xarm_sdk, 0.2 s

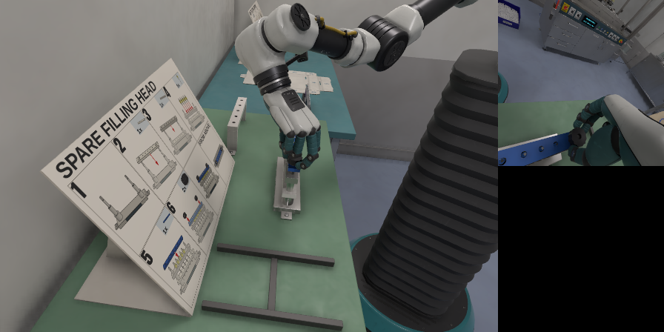R 561 -334 136, -1 2 -100, 19 98 1, 25, tips 15 26 125, 24 66 126, 6 66 125, -10 40 66, -21 39 59. Base. Camera 1023 -122 470, -66 -46 -59, -60 79 6
arm.set_servo_cartesian([560.7, -334.2, 135.7, 179.2, -0.6, 169.0])
arm.set_gripper_position(220)
arm.move_thumb(14.6, 26.2, 125.0)
arm.move_index(23.8, 66.1, 125.6)
arm.move_middle(6.4, 65.9, 125.4)
arm.move_ring(-9.6, 39.9, 65.8)
arm.move_little(-21.0, 38.7, 59.1)
base.move(0.0, 0.0, 0.0)

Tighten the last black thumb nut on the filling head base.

arm.set_servo_cartesian([561.2, -333.8, 135.9, 179.4, -0.6, 168.3])
arm.set_gripper_position(87)
arm.move_thumb(15.7, 33.0, 123.5)
arm.move_index(23.7, 63.4, 125.4)
arm.move_middle(6.4, 63.0, 125.1)
arm.move_ring(-9.6, 39.9, 66.0)
arm.move_little(-20.7, 38.9, 58.3)
